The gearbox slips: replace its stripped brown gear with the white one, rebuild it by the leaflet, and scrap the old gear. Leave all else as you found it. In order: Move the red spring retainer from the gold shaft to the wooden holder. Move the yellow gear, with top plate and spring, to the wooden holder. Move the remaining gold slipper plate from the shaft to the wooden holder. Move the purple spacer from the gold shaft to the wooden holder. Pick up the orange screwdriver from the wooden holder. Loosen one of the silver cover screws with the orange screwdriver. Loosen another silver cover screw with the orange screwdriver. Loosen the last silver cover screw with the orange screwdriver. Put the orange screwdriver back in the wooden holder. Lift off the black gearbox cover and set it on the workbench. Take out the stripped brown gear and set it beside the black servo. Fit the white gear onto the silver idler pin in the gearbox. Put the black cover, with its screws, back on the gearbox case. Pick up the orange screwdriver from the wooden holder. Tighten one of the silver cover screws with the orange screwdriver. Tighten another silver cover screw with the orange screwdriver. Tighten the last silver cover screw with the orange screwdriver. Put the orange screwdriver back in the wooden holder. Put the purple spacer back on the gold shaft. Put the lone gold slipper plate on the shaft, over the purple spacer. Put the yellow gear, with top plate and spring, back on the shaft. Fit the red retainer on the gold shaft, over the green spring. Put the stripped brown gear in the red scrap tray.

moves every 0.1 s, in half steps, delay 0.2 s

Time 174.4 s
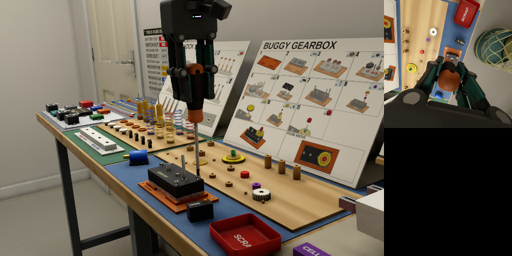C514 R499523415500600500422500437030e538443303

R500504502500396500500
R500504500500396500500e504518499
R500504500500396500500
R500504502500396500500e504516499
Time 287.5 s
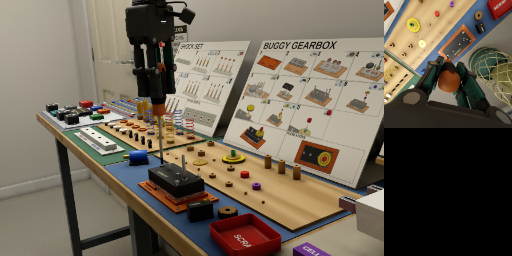C514 R481523435501600501448501414030e533460327

hold
hold
hold
R500490500
R500482498500496500500
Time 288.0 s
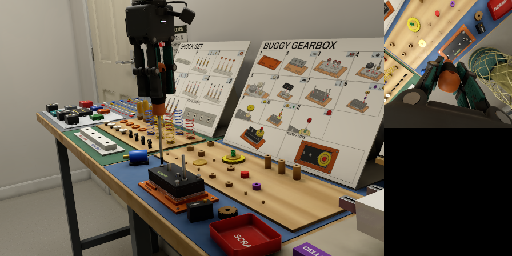C514 R481524435500600501449501414030e533460327

R501474494500474498500e501494496
R503472485500446498500e504498489
R509480472498420500500e510496471
R512488459498404500500e516500458
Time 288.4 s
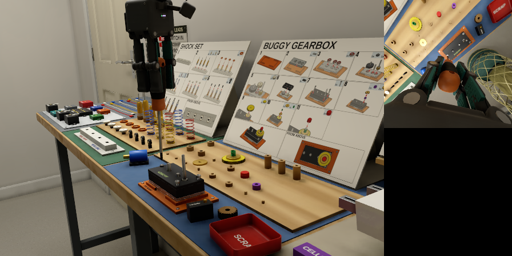C514 R481520435501600501456501410030e533459326

R514494450500396500500e517508454
R514498450500396498500e517506452
R512500451498396498500e515508454
R510500451498394498500e515508452
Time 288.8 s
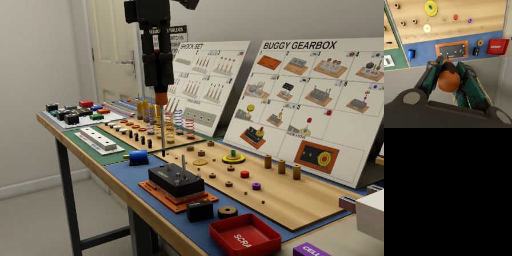C514 R484517425500600501531501405030e537460316

R513504454498396500500e513512454
R516510456500398500500e511512455
R515512464500414500500e510512459
R513512475500436498500e507512472
